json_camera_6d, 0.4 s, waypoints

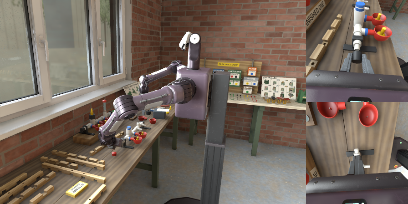R -77 97 1793, -2 96 26, 95 10 -30, 0. L -220 277 1396, 25 35 90, 95 10 -30, 25. Base. Camera 692, 2 -96 -27
{"right": {"position": [-0.077, 0.097, 1.793], "rotation": [0.312, -0.244, 0.918, 0.950, 0.102, -0.296], "gripper": 0.000}, "left": {"position": [-0.220, 0.277, 1.396], "rotation": [0.198, -0.931, 0.306, 0.948, 0.104, -0.299], "gripper": 0.025}, "base": [0.000, 0.000, 0.000]}

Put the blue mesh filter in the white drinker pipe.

{"right": {"position": [-0.070, 0.154, 1.837], "rotation": [0.313, -0.248, 0.917, 0.950, 0.102, -0.296], "gripper": 0.000}, "left": {"position": [-0.221, 0.278, 1.398], "rotation": [0.196, -0.931, 0.308, 0.949, 0.101, -0.299], "gripper": 0.000}, "base": [0.000, 0.000, 0.000]}
